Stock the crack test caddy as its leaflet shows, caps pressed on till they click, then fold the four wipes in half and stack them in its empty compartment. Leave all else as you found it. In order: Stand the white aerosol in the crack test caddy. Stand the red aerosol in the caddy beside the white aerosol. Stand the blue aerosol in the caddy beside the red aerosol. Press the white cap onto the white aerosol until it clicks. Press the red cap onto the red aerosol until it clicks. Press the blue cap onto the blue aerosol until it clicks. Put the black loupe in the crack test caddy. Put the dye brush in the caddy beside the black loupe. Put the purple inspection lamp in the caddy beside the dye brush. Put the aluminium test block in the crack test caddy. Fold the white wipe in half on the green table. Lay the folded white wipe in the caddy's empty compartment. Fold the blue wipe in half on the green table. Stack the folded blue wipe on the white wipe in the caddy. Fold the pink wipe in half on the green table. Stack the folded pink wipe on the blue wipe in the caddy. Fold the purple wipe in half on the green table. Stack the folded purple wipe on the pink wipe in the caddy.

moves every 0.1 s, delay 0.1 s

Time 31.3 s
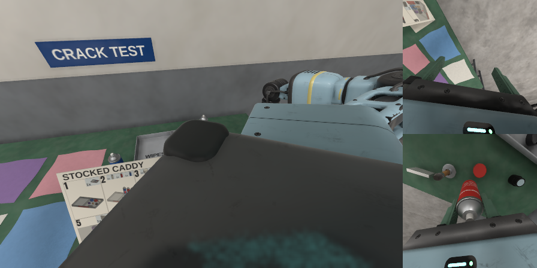C541 R568616386501600500420501559050e603536323 L355547228500600501454501411110e391526168 E437541

R449499513e480506532
R450499514500499501500e478507533
R449499515e476508532
R450500514e473509532
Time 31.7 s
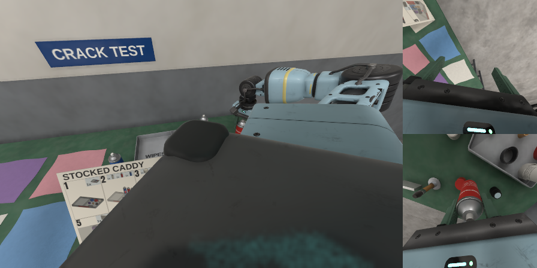C541 R543616393500600500419500559050e594538337 L355547228500600501454501411110e391526168 E437541

R450500513e470510531
R449498514
R449499513
R449499513
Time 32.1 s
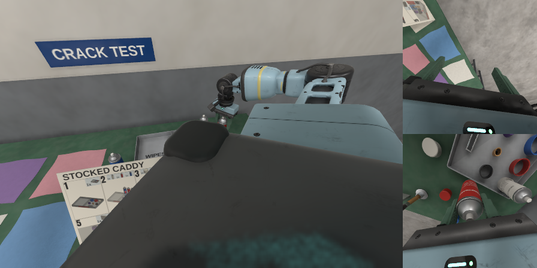C541 R521616398500600500419500559050e582542351 L355547228500600501454501411110e391526168 E437541

R449499514
R451500516
R452500519
R457500526
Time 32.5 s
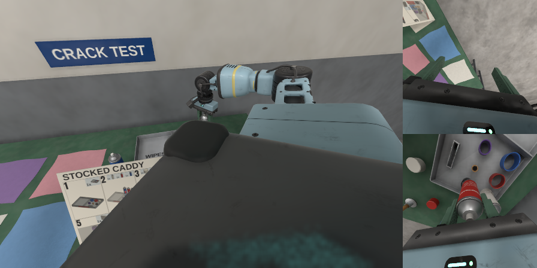C541 R502616404500600500419500559050e565546361 L355547228500600501454501411110e391526168 E437541

R463501532
R473503536e454507511
R482506536e458505507
R490512526
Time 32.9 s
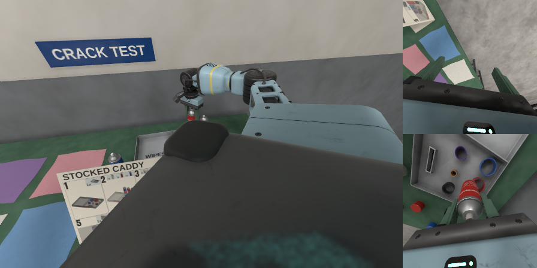C541 R485618419500600499419501559050e544551368 L355547228500600501454501411110e391526168 E437541

R496520514
R500519506
R501515502
R502508500
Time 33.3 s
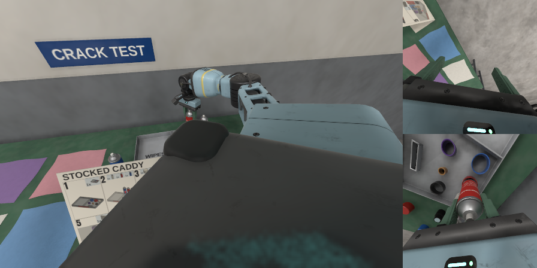C541 R482624425500600500419500559050e534554369 L355547228500600501454501411110e391526168 E437541

hold
R500500500
R500500500
hold
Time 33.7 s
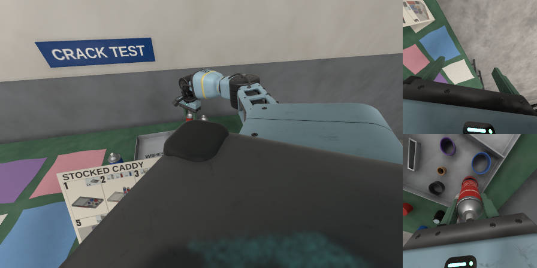C541 R482627425500600500419500559050e533555369 L355547228500600501454501411110e391526168 E437541

R500503500
R500507501
R500510501
R499509500
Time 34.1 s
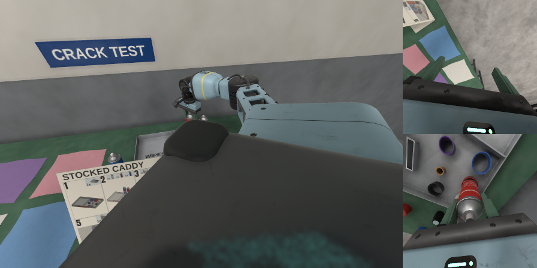C541 R483629425500600500419500559050e533556369 L355547228500600501454501411110e391526168 E437541

R500509500
R501509500
R500509500
R500509500
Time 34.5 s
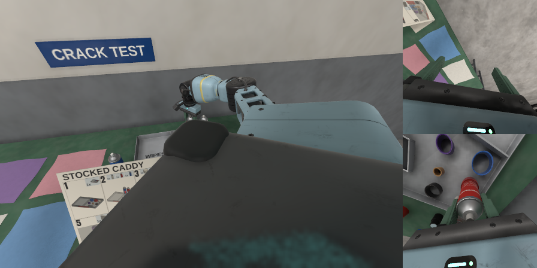C541 R483633425500600500419500559050e531558369 L355547228500600501454501411110e391526168 E437541

R500508500
R500507500
R500504500
hold
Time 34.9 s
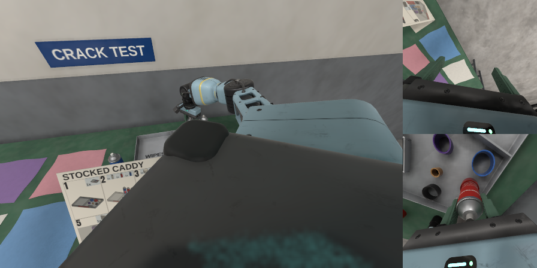C541 R482637425500600500419500559050e530559369 L355547228500600501454501411110e391526169 E437541

hold
hold
R500502500500501500519
R500501500
hold
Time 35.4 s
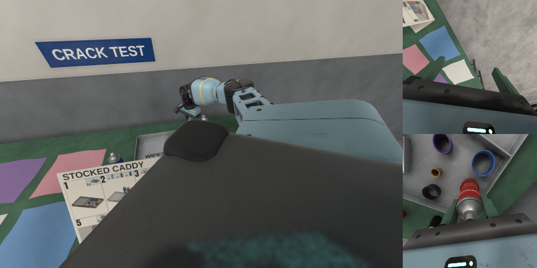C541 R482637425500600500419500559053e530559369 L355547228500600501454501411110e391526169 E437541

hold
R500499500
hold
hold
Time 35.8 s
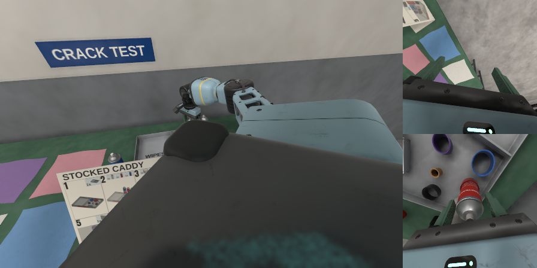C541 R482637425500600500420500560069e530559369 L355547228500600501454501411110e391526169 E437541

hold
R500492500
R500483500
R500470500
R500461499
